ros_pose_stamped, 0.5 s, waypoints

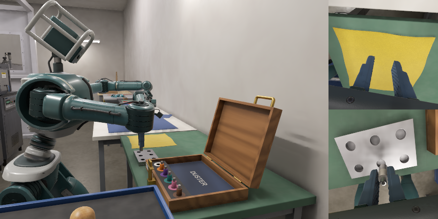R 368 -19 79, 0 0 -100, 12 -99 0, 15. L 435 398 113, -2 -25 -97, 100 -6 -1, 30. Base. Camera 307 -991 387, 17 97 -15, 99 -17 1
right_pose: {position: {x: 0.3681, y: -0.0186, z: 0.0787}, orientation: {x: -0.998, y: -0.062, z: 0.000, w: 0.001}}
right_gripper: {position: 0.0149}
left_pose: {position: {x: 0.4349, y: 0.3981, z: 0.1129}, orientation: {x: 0.722, y: 0.680, z: -0.096, w: 0.085}}
left_gripper: {position: 0.0303}
base: {forward: 0.0000, left: 0.0000, turn_left: 0.000}

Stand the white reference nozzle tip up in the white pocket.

right_pose: {position: {x: 0.4122, y: -0.1173, z: 0.1087}, orientation: {x: -0.998, y: -0.064, z: 0.001, w: 0.000}}
right_gripper: {position: 0.0094}
left_pose: {position: {x: 0.4342, y: 0.3971, z: 0.1124}, orientation: {x: 0.728, y: 0.674, z: -0.096, w: 0.083}}
base: {forward: -0.0006, left: -0.0003, turn_left: 0.000}
